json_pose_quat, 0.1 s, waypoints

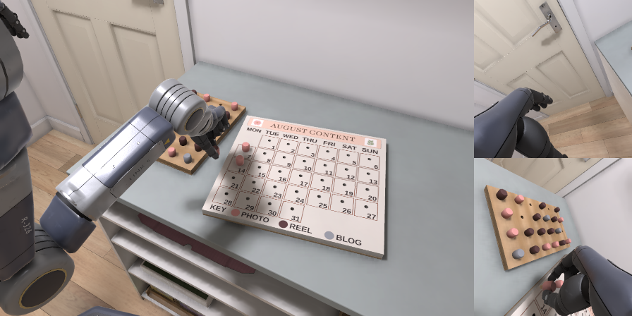R 437 -296 840, 10 -27 -96, 95 32 1, 6, tips 15 32 124, 16 60 125, 7 45 63, -10 42 56, -22 42 51. L 514 208 1006, 0 0 -100, -100 0 0, 96, tips 15 12 123, 21 -106 124, 4 -106 125, -13 -107 122, -28 -104 102. Base. Camera -80 -486 1353, 69 18 -70, 23 -97 -3
{"right": {"position": [0.437, -0.296, 0.840], "rotation": [0.121, 0.576, 0.804, -0.083], "gripper": 0.006, "thumb": [0.015, 0.032, 0.124], "index": [0.016, 0.060, 0.125], "middle": [0.007, 0.045, 0.063], "ring": [-0.010, 0.042, 0.056], "little": [-0.022, 0.042, 0.051]}, "left": {"position": [0.514, 0.208, 1.006], "rotation": [0.001, 0.707, -0.707, 0.000], "gripper": 0.096, "thumb": [0.015, 0.012, 0.123], "index": [0.021, -0.106, 0.124], "middle": [0.004, -0.106, 0.125], "ring": [-0.013, -0.107, 0.122], "little": [-0.028, -0.104, 0.102]}, "base": [0.000, 0.000, 0.000]}

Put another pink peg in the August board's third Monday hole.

{"right": {"position": [0.414, -0.341, 0.832], "rotation": [0.123, 0.564, 0.812, -0.086], "gripper": 0.000, "thumb": [0.017, 0.049, 0.118], "index": [0.018, 0.044, 0.119], "middle": [0.006, 0.045, 0.063], "little": [-0.021, 0.041, 0.051]}, "left": {"position": [0.514, 0.207, 1.006]}}
